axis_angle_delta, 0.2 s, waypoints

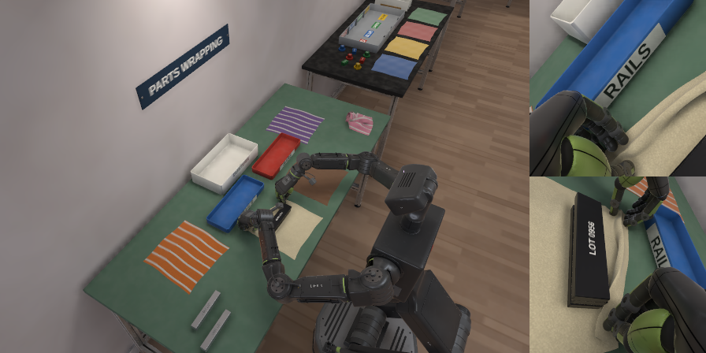R 569 -129 19, 0 0 -100, 50 87 0, 0, tips 13 53 121, 21 51 126, 2 47 125, -13 47 122, -28 49 109. L 620 82 15, 1 0 -100, -95 31 -1, 17, tips 15 -31 124, 21 -63 126, 4 -63 125, -13 -64 122, -29 -68 110. Base. Camera 30 890 1407, 37 -58 -73, -85 -53 -1

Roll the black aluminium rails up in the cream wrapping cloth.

right position: 0.1 0.0 -0.1; thumb: 0.6 2.3 -1.3; index: -0.2 -2.0 -1.0; middle: 0.3 -0.8 -0.5; ring: 0.0 0.0 0.0; little: 0.0 0.0 0.0
left position: 0.1 -0.1 0.0; rotation: 0.53 0.85 0.01 0.1; gripper: 3.4; thumb: 0.0 0.8 0.0; index: 0.0 -1.2 -0.2; middle: 0.0 -0.6 0.0; ring: 0.1 -0.5 -0.1; little: 0.1 -0.3 0.0
base: 0.0 0.0 0.0
